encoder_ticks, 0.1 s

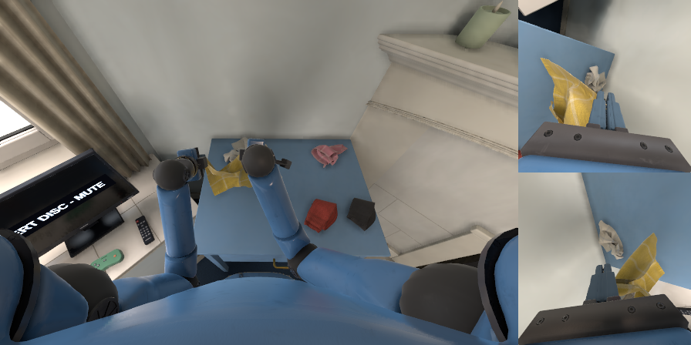R joints -37 17 127 -22 -103 -64, 522 19 474, 70 8 -71, -71 6 -70, 2. L joints -1 1 140 1 -93 -82, 518 206 442, 74 -3 -67, 67 13 73, 6. Torso joints 671. Base. Head 0 56. Camera 101 0 979, 56 0 -83, 0 -100 0
1624,2246,3495,1800,878,1319,2,2039,2063,3640,2059,986,1119,6,671,0,0,2048,2048,2688

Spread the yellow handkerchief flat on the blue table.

1590,2239,3478,1737,900,1310,0,2067,2092,3655,2064,941,1047,0,671,0,0,2048,2048,2688
